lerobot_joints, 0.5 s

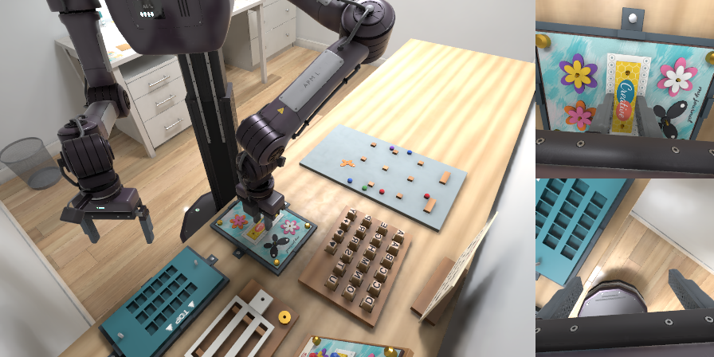R joints 13 -1 -16 95 -19 -99 35, 519 -104 110, 17 -6 -98, -1 -100 6, 110. L joints 68 43 -100 94 -65 -17 99, 432 199 28, 0 0 -100, 63 78 0, 27. Torso joints 838. Base. Camera 876 243 646, -69 -4 -72, 0 100 -5
{"right_j1.pos": 12.7, "right_j2.pos": -0.7, "right_j3.pos": -16.2, "right_j4.pos": 95.1, "right_j5.pos": -19.2, "right_j6.pos": -99.1, "right_j7.pos": 35.1, "right_grip.pos": 100, "left_j1.pos": 67.9, "left_j2.pos": 43.3, "left_j3.pos": -99.8, "left_j4.pos": 93.6, "left_j5.pos": -65.5, "left_j6.pos": -17.4, "left_j7.pos": 99.1, "left_grip.pos": 25, "t1.pos": 838.5, "forward.pos": 0.0, "left.pos": 0.0, "turn_left.pos": 0.0}

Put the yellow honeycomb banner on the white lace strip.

{"right_j1.pos": 12.7, "right_j2.pos": -0.7, "right_j3.pos": -16.2, "right_j4.pos": 95.1, "right_j5.pos": -19.2, "right_j6.pos": -99.1, "right_j7.pos": 35.1, "right_grip.pos": 100, "left_j1.pos": 67.9, "left_j2.pos": 43.4, "left_j3.pos": -99.8, "left_j4.pos": 93.6, "left_j5.pos": -65.6, "left_j6.pos": -17.4, "left_j7.pos": 99.1, "left_grip.pos": 38, "t1.pos": 838.4, "forward.pos": 0.1, "left.pos": -0.1, "turn_left.pos": 0.0}
